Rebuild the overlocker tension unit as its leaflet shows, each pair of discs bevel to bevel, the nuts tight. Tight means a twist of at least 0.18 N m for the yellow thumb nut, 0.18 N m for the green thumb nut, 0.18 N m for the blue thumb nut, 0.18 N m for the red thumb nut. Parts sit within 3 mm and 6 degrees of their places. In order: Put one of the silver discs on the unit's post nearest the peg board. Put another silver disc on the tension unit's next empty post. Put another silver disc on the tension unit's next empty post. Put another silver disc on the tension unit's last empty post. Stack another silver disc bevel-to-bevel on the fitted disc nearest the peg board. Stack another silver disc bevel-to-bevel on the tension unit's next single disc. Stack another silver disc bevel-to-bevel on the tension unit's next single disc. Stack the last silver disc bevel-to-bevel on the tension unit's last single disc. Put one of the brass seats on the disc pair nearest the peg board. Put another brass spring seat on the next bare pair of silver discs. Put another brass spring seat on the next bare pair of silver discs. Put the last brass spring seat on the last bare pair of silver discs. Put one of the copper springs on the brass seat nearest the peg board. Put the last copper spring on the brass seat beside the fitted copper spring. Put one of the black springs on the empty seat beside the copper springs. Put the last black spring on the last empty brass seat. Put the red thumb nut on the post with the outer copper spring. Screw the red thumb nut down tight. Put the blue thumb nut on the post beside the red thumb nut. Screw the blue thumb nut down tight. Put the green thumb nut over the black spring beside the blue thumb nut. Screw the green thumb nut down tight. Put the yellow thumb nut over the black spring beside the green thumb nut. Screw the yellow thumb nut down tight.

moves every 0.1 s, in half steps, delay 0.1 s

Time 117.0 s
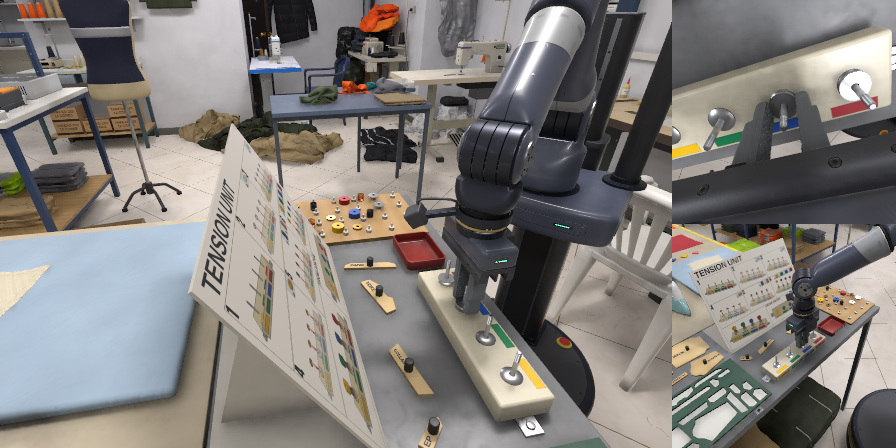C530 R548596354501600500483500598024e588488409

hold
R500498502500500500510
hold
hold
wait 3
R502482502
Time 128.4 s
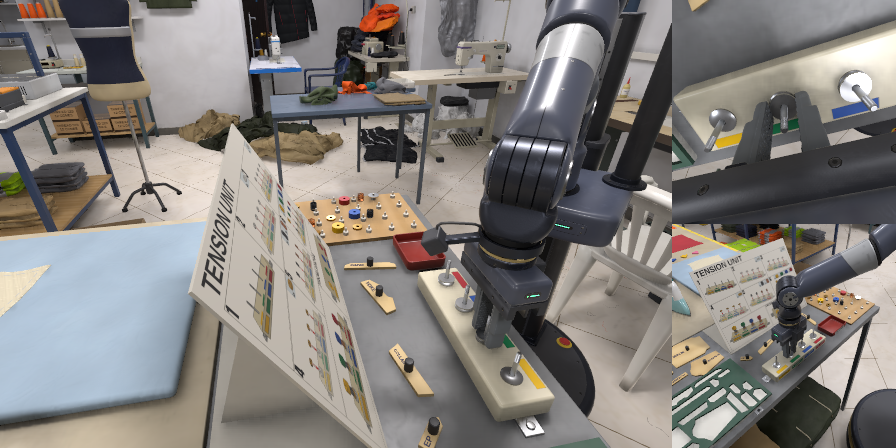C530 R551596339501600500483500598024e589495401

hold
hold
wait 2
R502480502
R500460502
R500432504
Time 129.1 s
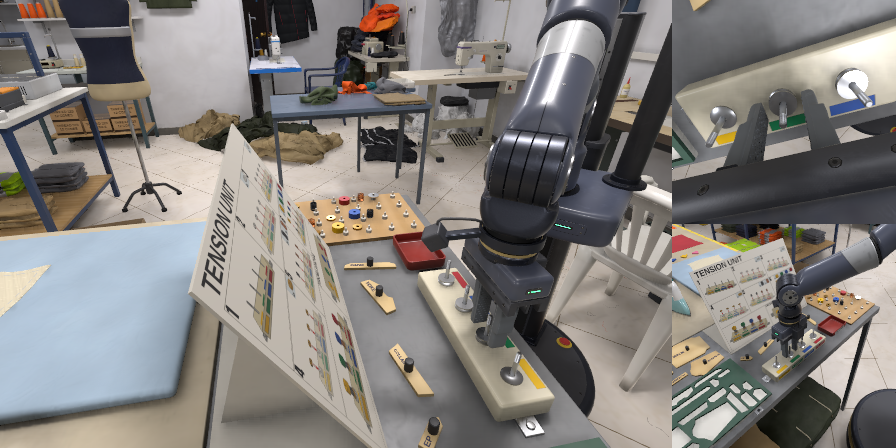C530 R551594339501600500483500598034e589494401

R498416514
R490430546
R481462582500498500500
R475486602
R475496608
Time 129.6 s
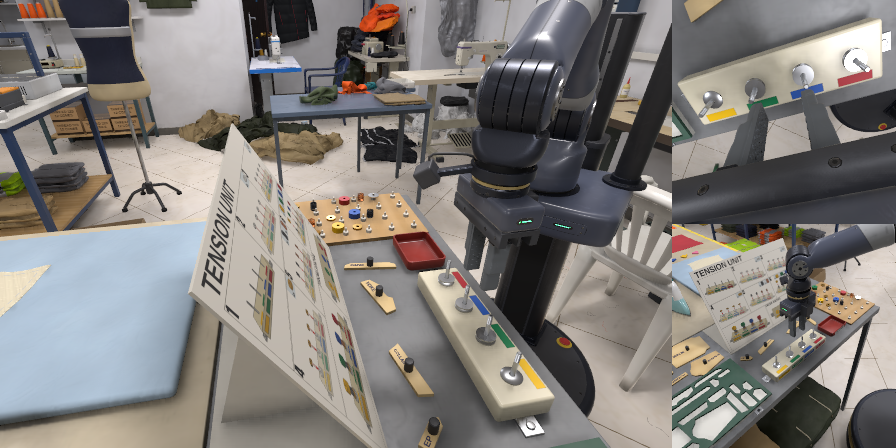C530 R548579351501600500482501598034e592484411

R477502608
R477504608
R475506608500498500500
R475508608
R475512606
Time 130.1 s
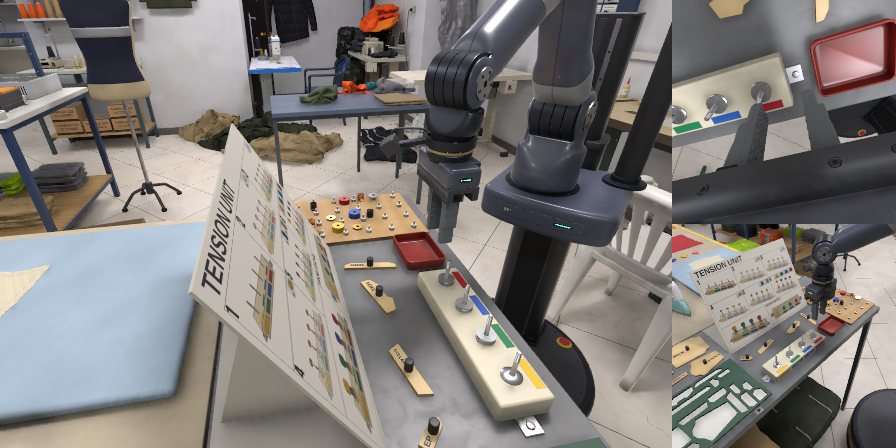C530 R541580380501600499481501598034e592475427

R475516606
R477518606
R477520604
R477520606
R477520604502498502500
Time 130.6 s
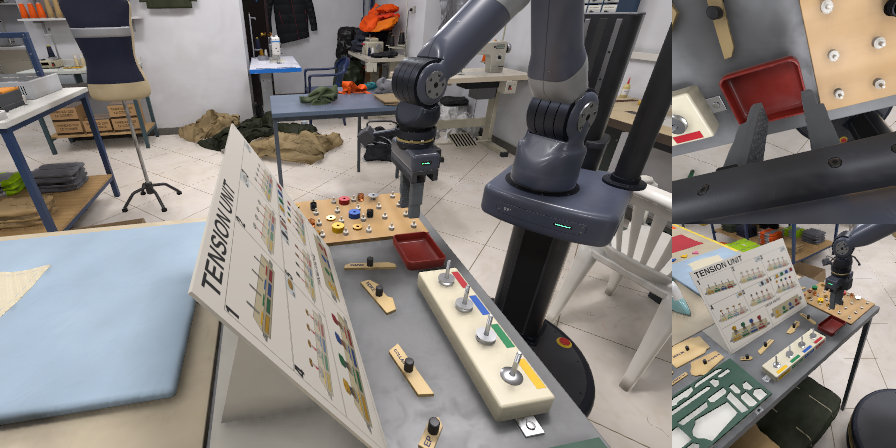C530 R534585408501600499481501598034e590472439

R475520606
R475520606
R477520604500500500500
R477520602
R479518594
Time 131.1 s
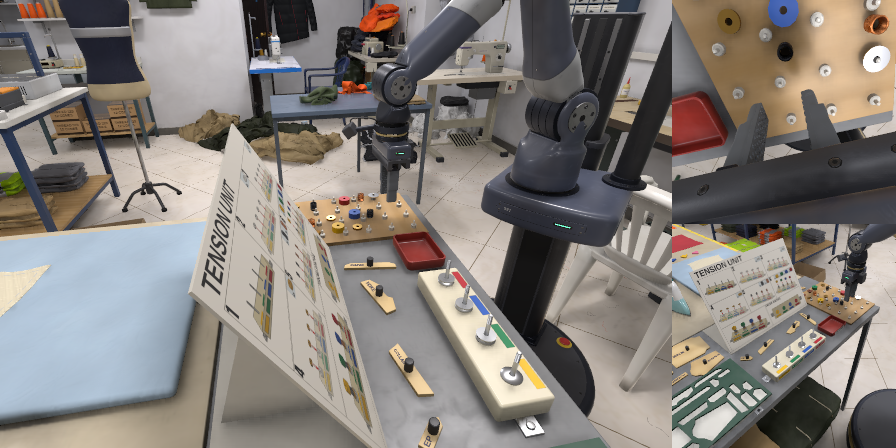C530 R528591437500600499480501598034e585472450

R481516580502498500500
R485512562
R488508548
R492506534
R496504524
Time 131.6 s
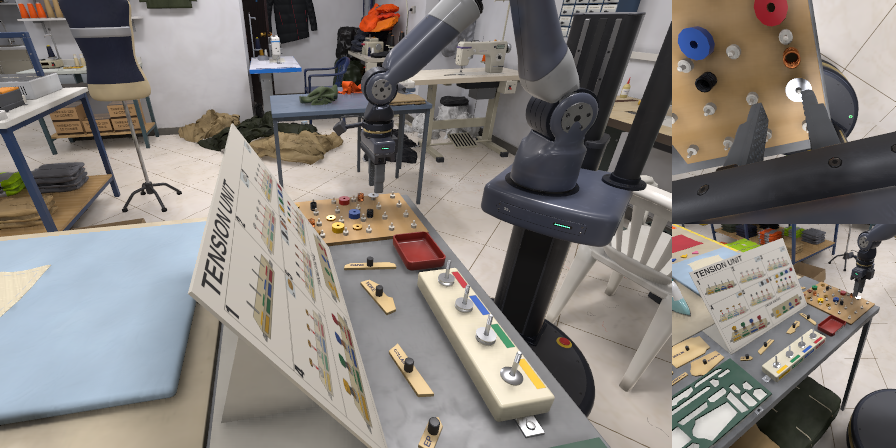C530 R523594455500600499479501598034e580474458

R498502516
R498502510
hold
hold
hold
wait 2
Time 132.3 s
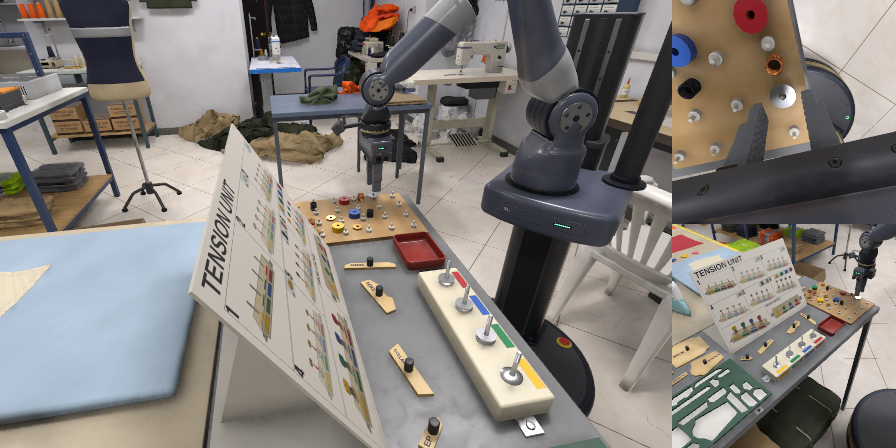C530 R523595458500600500479500598034e579474459

R502498498
hold
R502500498
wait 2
R500508500
R500516502
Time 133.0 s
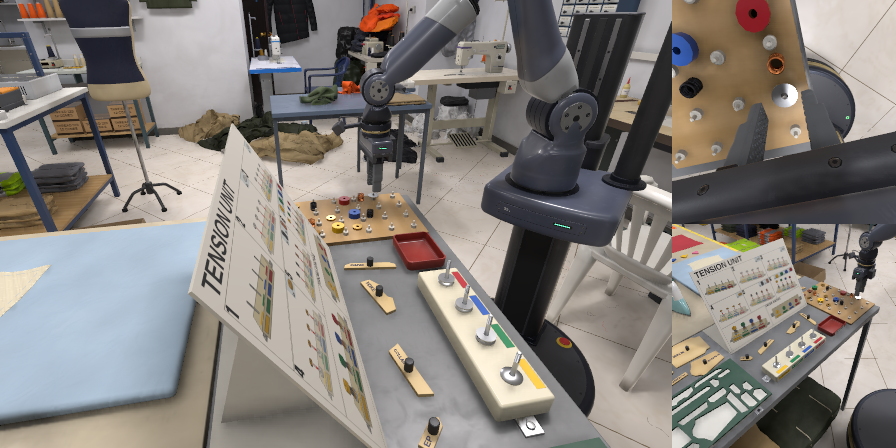C530 R523595457500600500479500598034e579474459

R502522502
R502524500
R500518500
R500508500
R502502500
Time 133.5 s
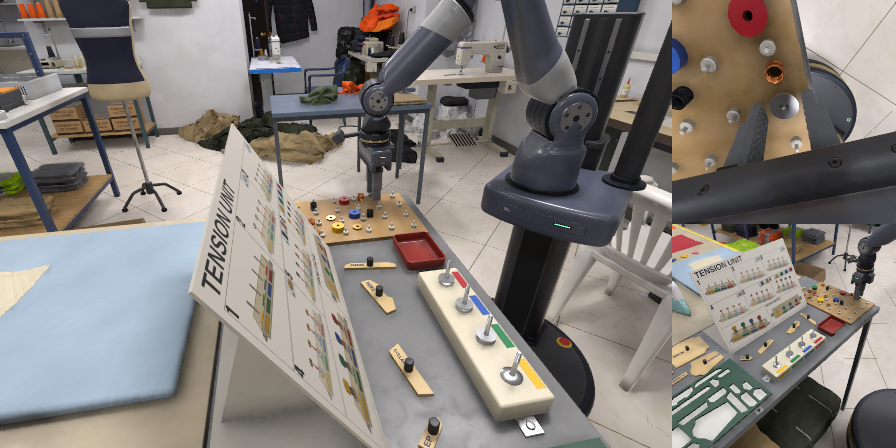C530 R523601458500600500479500598034e576477459

hold
hold
R500500500500500502493
hold
R502500500500500500493
hold
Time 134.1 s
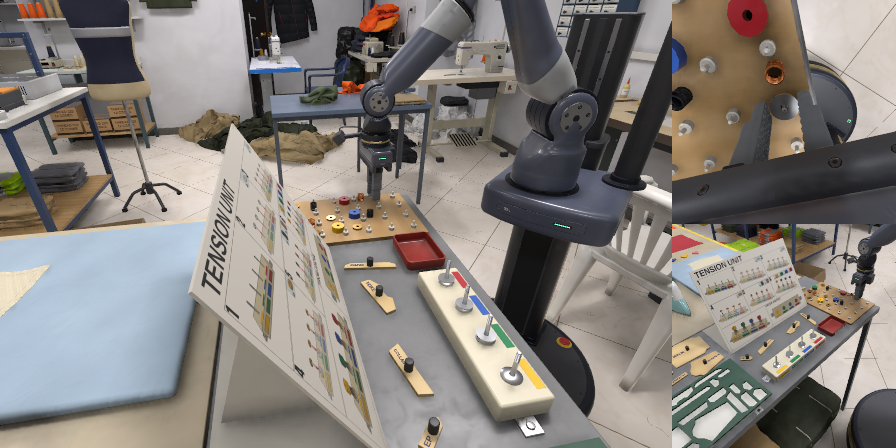C530 R523601458500600500479500598027e576477459

R500498500500500500493
hold
hold
hold
R502482500
R502464498
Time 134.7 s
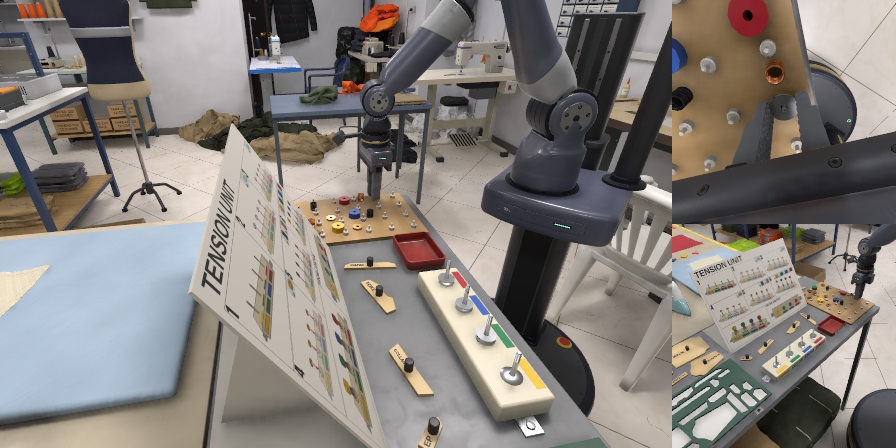C530 R523601457500600500479500598024e576477459

R504448482
R508444462
R517454432
R523472408
R525482398
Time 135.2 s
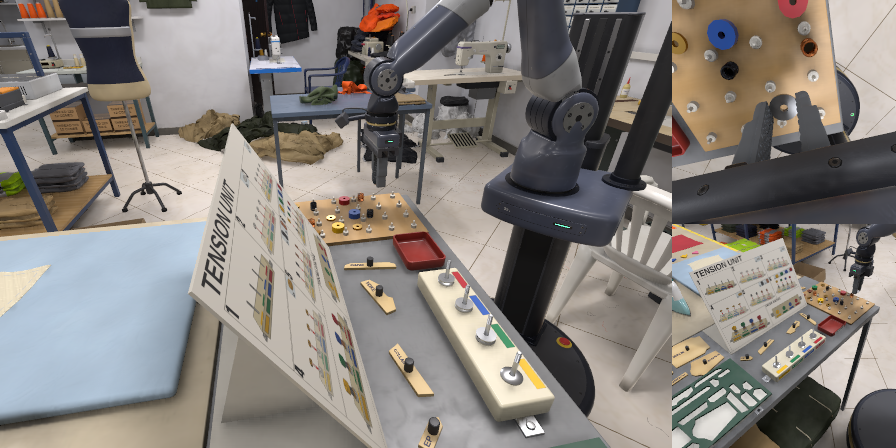C530 R525588446500600500479500598024e585472456

R525482396498502500500
R525482396
R525482396
R523482396
R523482396
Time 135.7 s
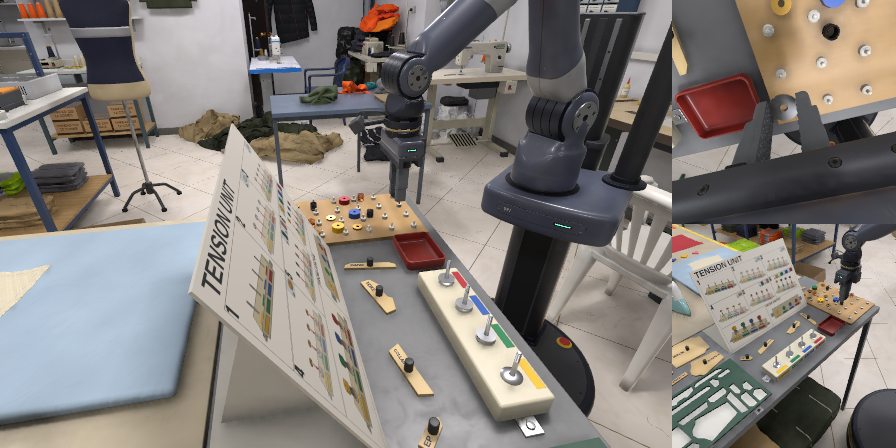C530 R532584418500600500480500598024e590470445

R523484398
R525484398
R525484396500502500500
R523484396
R523486396
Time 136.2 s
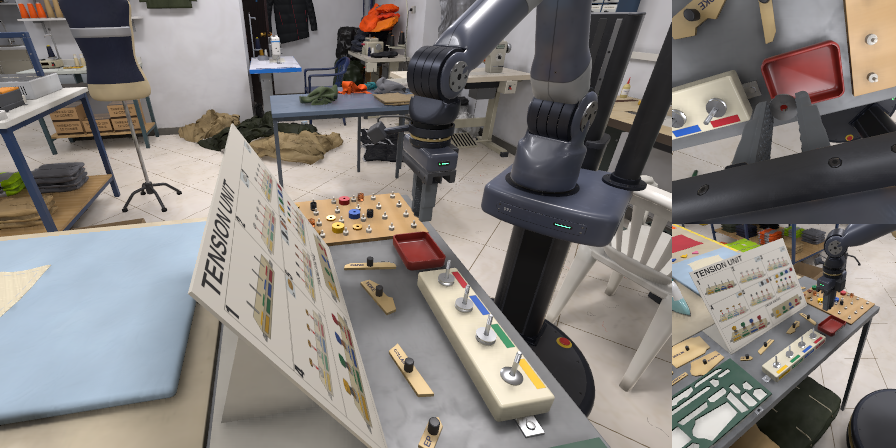C530 R538579390500600500481500598024e592472434

R525490396
R525494396
R523496396
R525498396498502500500
R525498396
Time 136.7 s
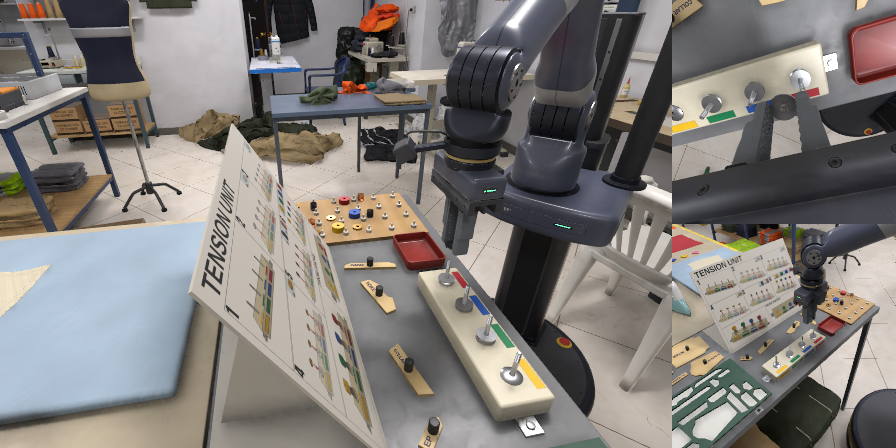C530 R545577361500600500481500598024e592478420

R525496396
R523496400
R521498410
R519498424
R515498440
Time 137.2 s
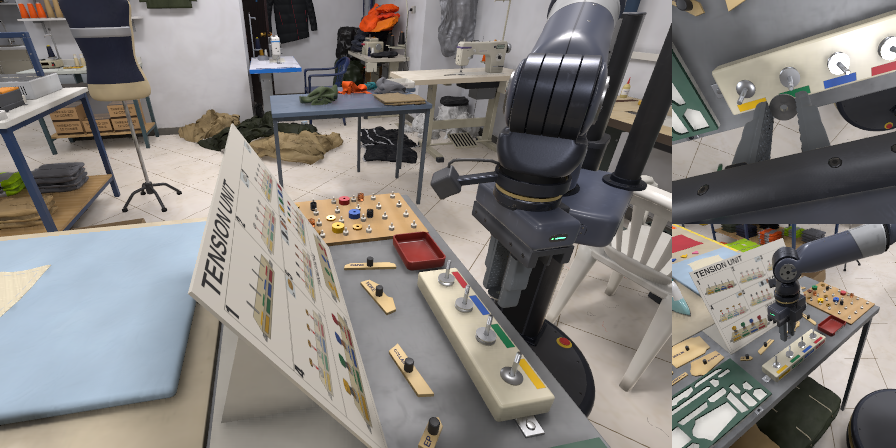C530 R551577335500600500482500598024e592489404

R510498454
R506498468
R506498478
R504498488
R502498494
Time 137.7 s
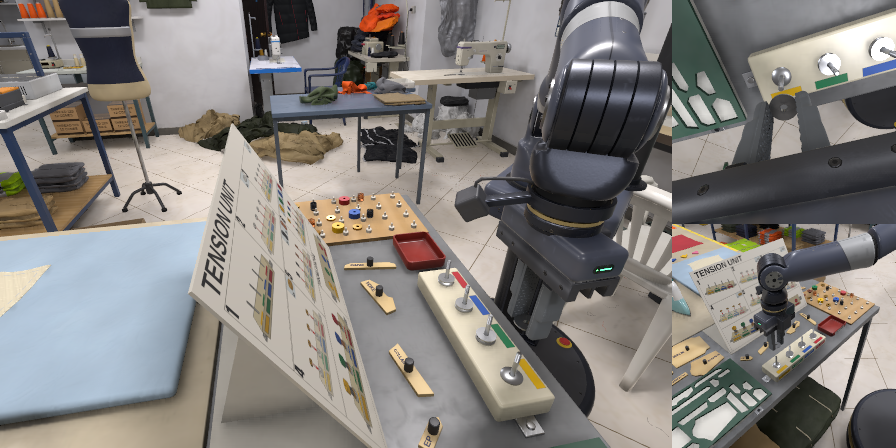C530 R554577324500600500482500598024e592497397

hold
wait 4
R498496504
hold
hold
R500498504
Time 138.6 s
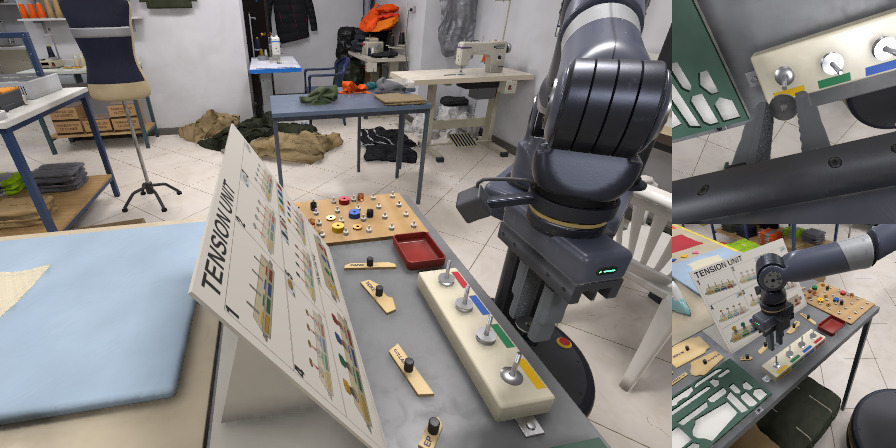C530 R553576324500600500482500598024e592498396

hold
R500500504
R500514502
R502528502502502500500
R502540502
R500544504
R500534504
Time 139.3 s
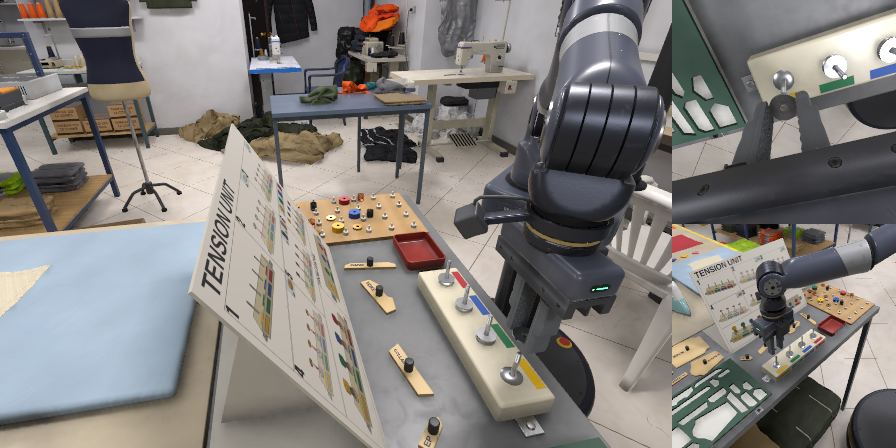C530 R554582324500600501483499598024e592500395

R500524502
R500526502
R500532504
R500534504
R500534504
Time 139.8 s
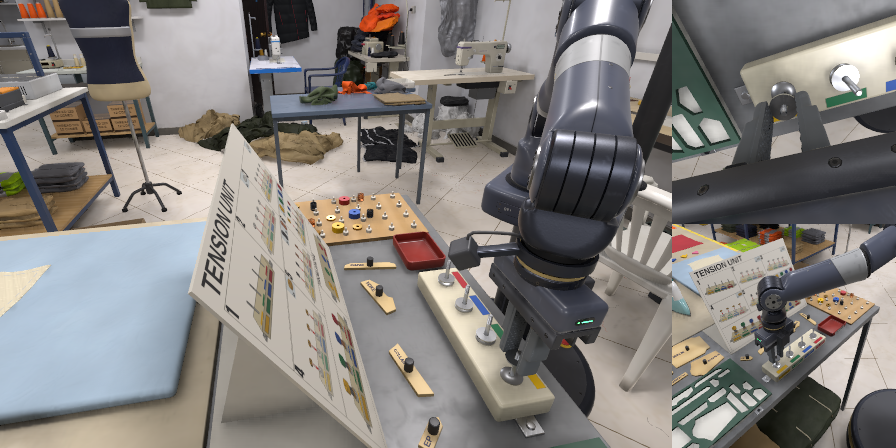C530 R554591324500600501483499598024e591503393

R500524504
R500510504
hold
hold
R500498504500500500510
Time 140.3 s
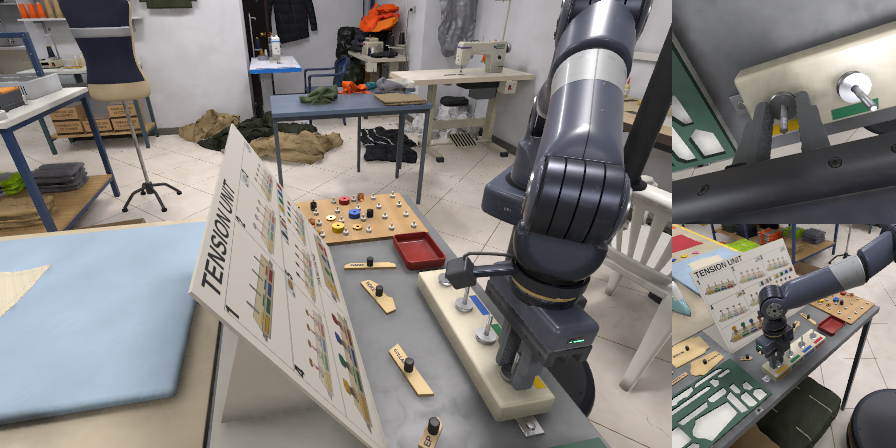C530 R554596324500600500483500598024e590505392

hold
hold
hold
R500498500
hold
hold
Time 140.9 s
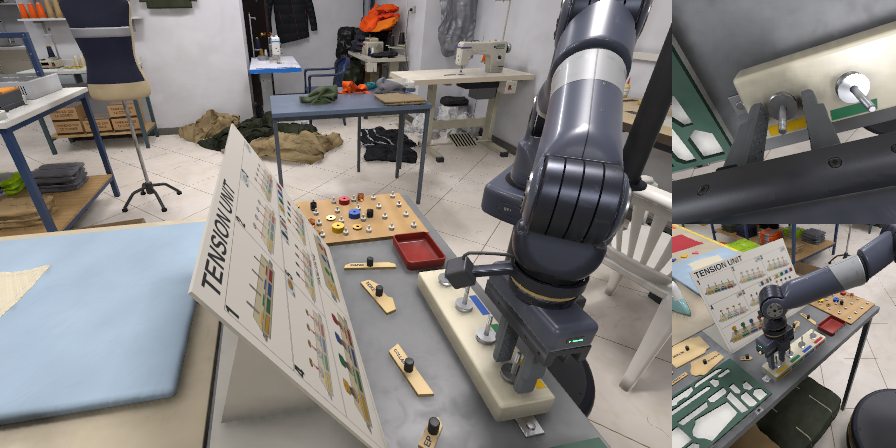C530 R553596324500600500483500598034e590505392

hold
R500480504
R500460504
R498432504
R496418510500500500494
R484428540
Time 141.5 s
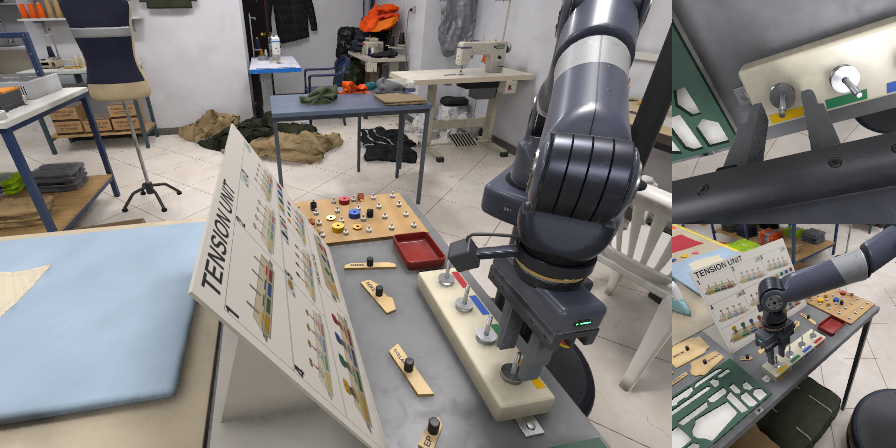C530 R554589324500600501483499598034e591501394

R469458576
R459482596
R459494600
R459500602
R459502602500502500500
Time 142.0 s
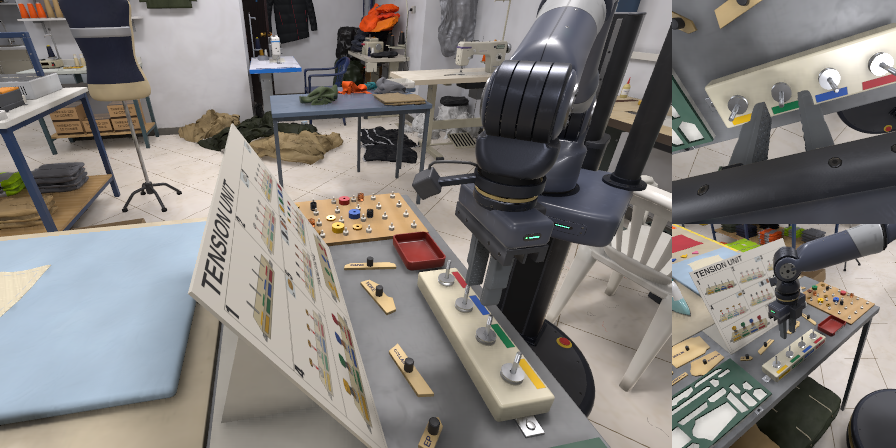C530 R545579343500600500483500598028e590488407

R457502602
R459502600
R459506600
R459512600
R459518600500502500500
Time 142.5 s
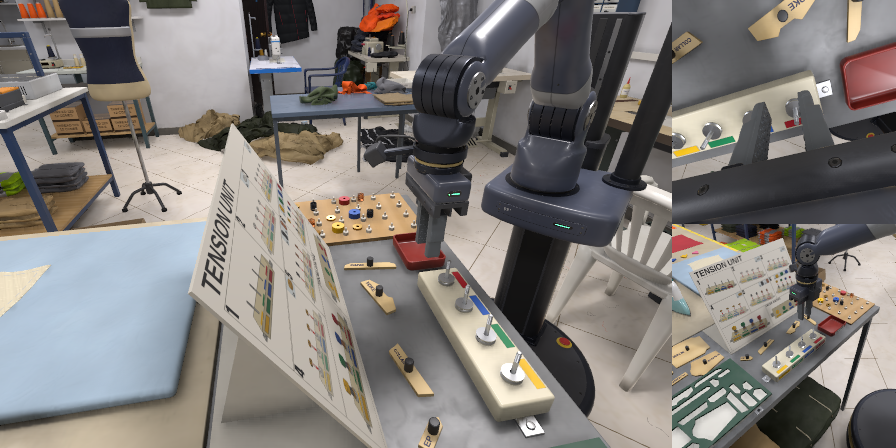C530 R534580370500600500483500599028e587480421

R459524598
R459528598
R461528596
R461528598
R463528594
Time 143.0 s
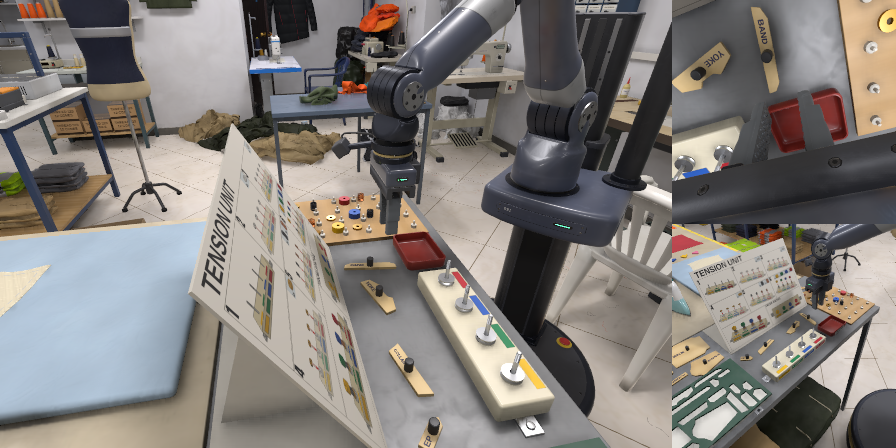C530 R522587396500600499484501599028e581479432

R465526586500502500500
R469520572
R475516558
R482512544
R488508530
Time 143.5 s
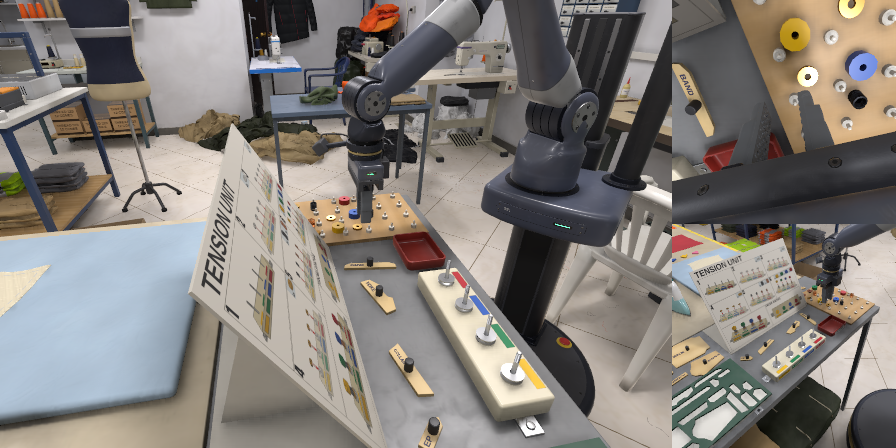C530 R513593417500600499485501599028e574481440

R492506522
R496504514
R498502510
hold
hold
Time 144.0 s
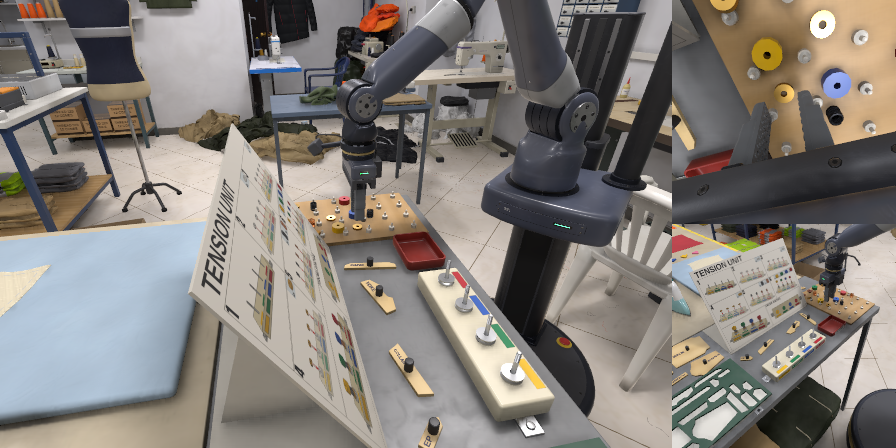C530 R511595423500600499485500599028e572482443

hold
hold
hold
R502498498
hold
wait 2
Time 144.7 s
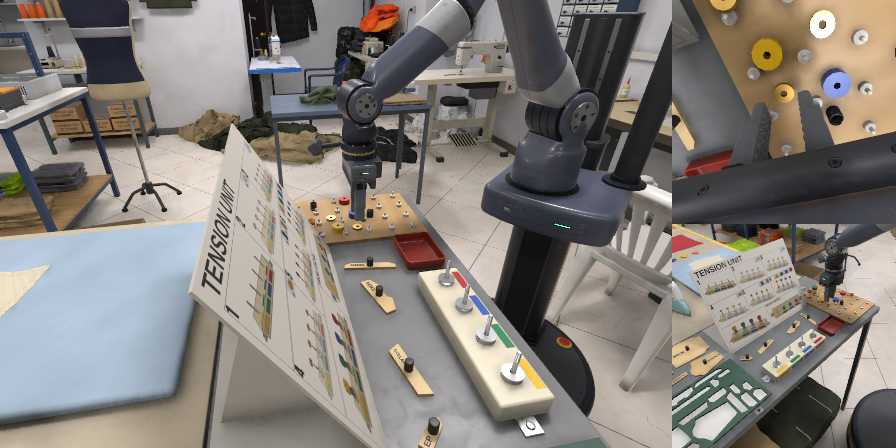C530 R511595422500600500485500599028e572482443

R502512502
R502526502
R502532500
R502528500
R502520500
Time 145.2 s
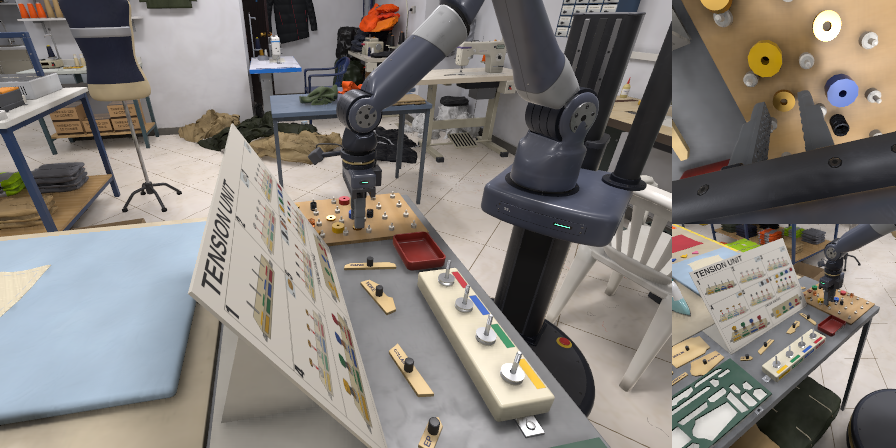C530 R511600422500600500485500599028e570484442

R502510502
R500502502
hold
R502500500500500500493
hold
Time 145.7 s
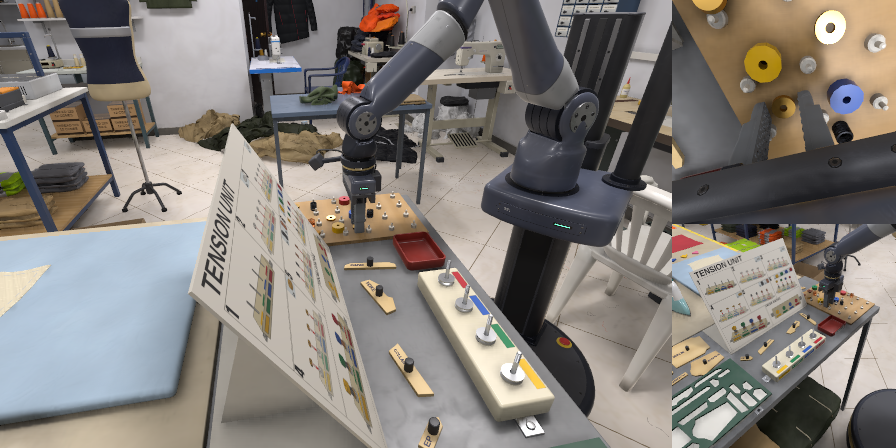C530 R511603423500600500485500599028e568485441

hold
R500498502500500500493
hold
hold
hold
hold
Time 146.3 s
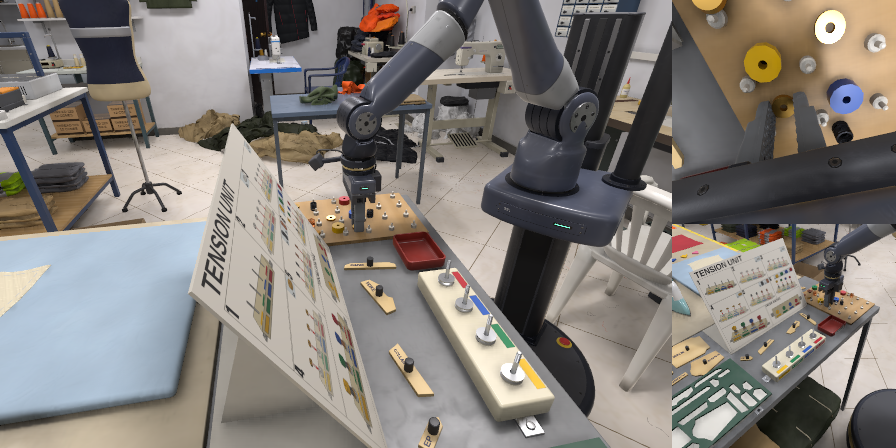C530 R511603423500600500485500599020e568485441

R502482500
R502462498
R506444492
R512436482
R528446456
R547462430500498500500
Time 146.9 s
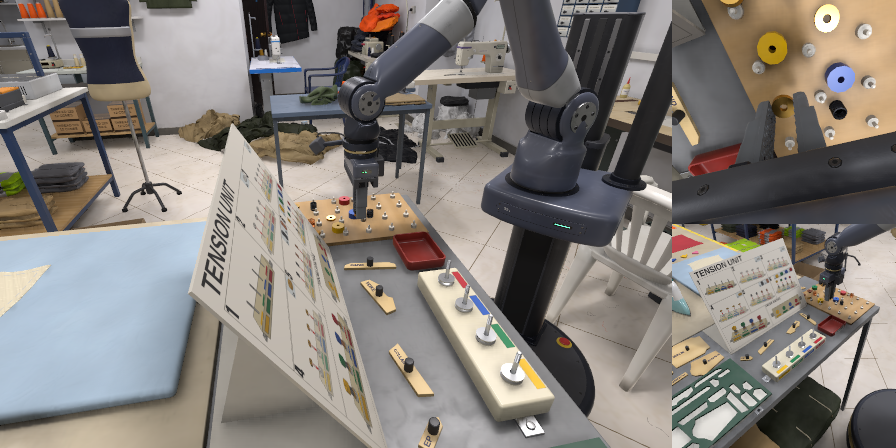C530 R513592421500600500485500599020e574480442

R555474417
R557478415
R559478413
R559478413498498498500
R557478413
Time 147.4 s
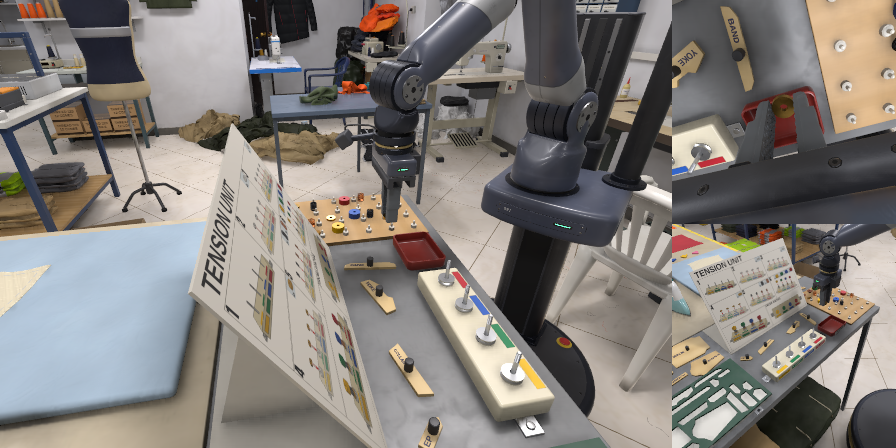C530 R527584399500600500484500599020e584476434

R555480415500498500500
R549482425
R543484436
R535486450
R526490462
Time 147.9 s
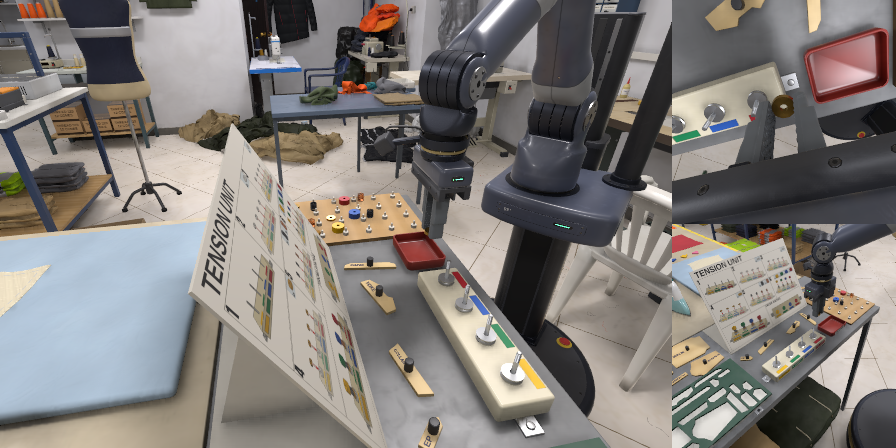C530 R540579377500600500483500599020e592475426

R518492472
R512494480
R508496490
R504496496498498500500
R502498498
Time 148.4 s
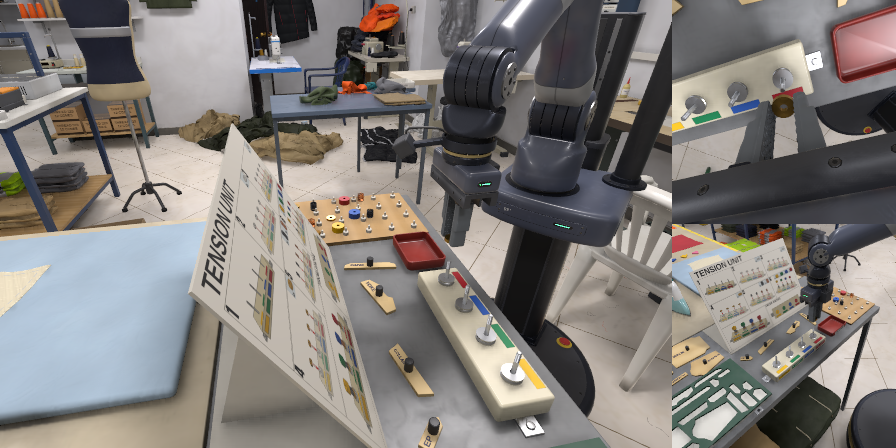C530 R545578370500600500483500599020e593476424

R502498500500500500500
hold
R500498502
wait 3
R500500504
hold
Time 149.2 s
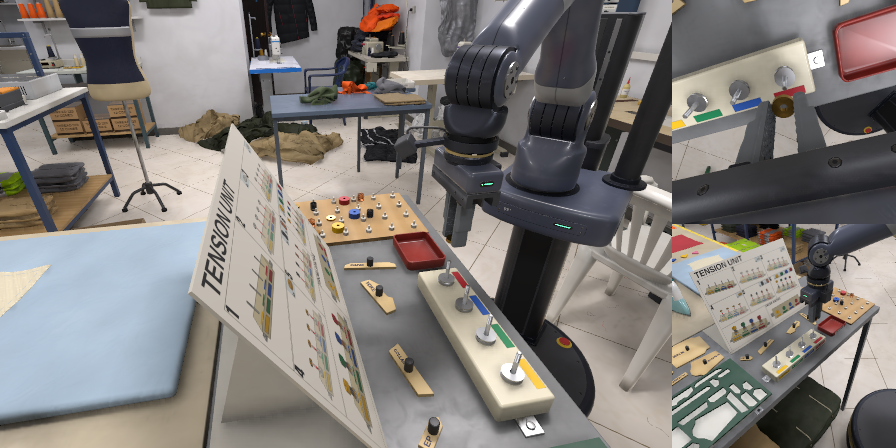C530 R545577369500600500482500598020e594476424

hold
R500498502
hold
R500504502
R502518502
R502532502
R502538502
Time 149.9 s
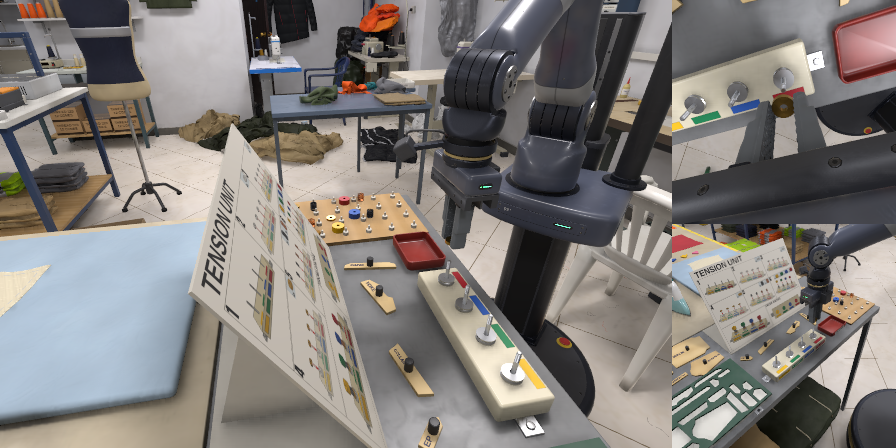C530 R545579370500600500482500598020e593476423

R502536502
R500524502
R500520502
R500524502
R502530502
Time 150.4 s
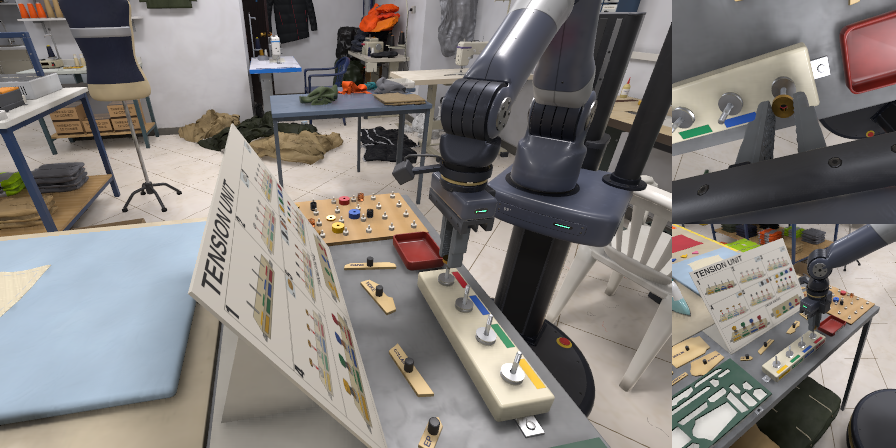C530 R545588370500600500482500598020e591479420

R502534502
R502528502
R500514502
R500504502
hold
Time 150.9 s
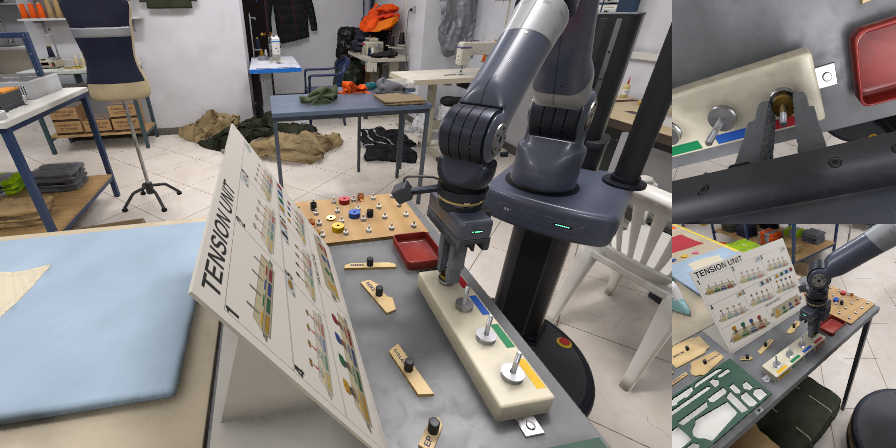C530 R546595369500600500482500598020e588482417

hold
hold
R502498502500500500510
R500498502500500500508
hold
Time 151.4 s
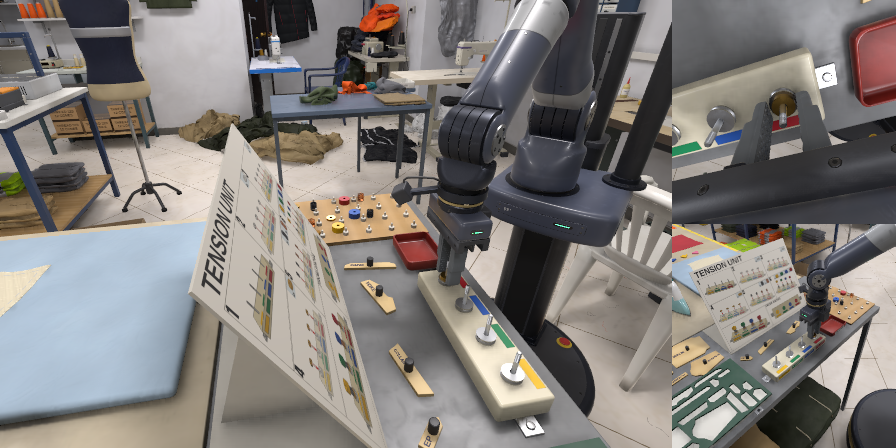C530 R546595370500600500482500598029e588482417

hold
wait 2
R502480502
R500458502
R496430506
R488418518
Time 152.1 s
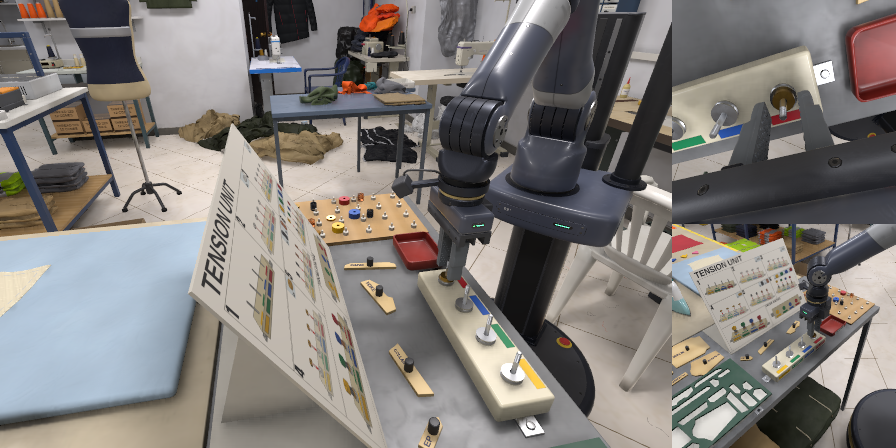C530 R545591370500600500482500598028e589480419

R466446548
R443490575500502498500
R433516587
R433522587500502500500
R433522589
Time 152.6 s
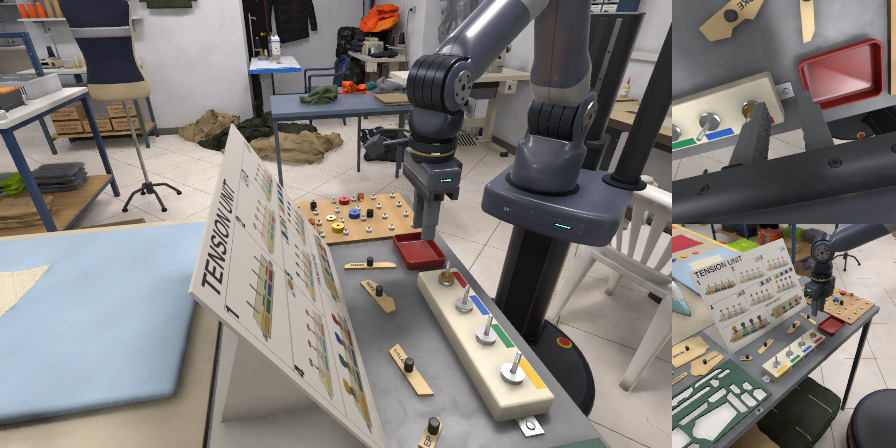C530 R535582383501600499483501599028e588476428

R435522589500502502500
R433524591
R433524589502502500500
R433522587502502500500
R433522587500502502500
